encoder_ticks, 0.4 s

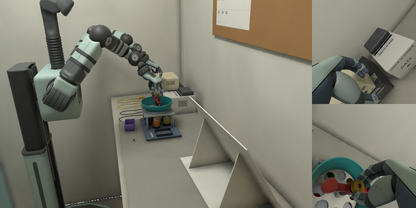R joints 142 -8 55 95 70 -19 33, 499 -28 192, 0 0 -100, 85 -53 0, 18, tips 11 24 104, 20 56 105, 4 53 104, -8 36 47. L joints 147 43 40 107 51 -4 -31, 540 260 196, 1 0 -100, -100 1 -1, 45, tips 12 -10 105, 20 -68 105, 6 -68 105, -9 -34 55. Torso joints 710. Base. Camera 289 -1309 620, 15 93 -35, 98 -18 -5
3663,1962,2674,3128,2850,1831,2419,18,11,24,104,20,56,105,4,53,104,-8,36,47,3718,2532,2500,3265,2627,2007,1694,45,12,-10,105,20,-68,105,6,-68,105,-9,-34,55,710,0,0,2048

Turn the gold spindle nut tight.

3678,2042,2673,3210,2751,1916,2291,4,12,28,103,20,53,105,5,51,103,-8,35,47,3717,2531,2501,3265,2627,2007,1695,45,12,-11,105,20,-68,105,6,-68,105,-9,-34,55,710,0,0,2048
